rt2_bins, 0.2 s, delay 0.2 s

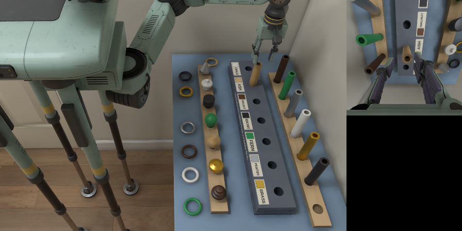R 688 177 188, 0 0 -100, -100 0 0, 45. Base. Camera 356 -656 901, 1 62 -78, 100 -1 0

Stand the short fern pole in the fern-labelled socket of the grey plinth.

0 148 117 124 128 128 128 159 128 128 128
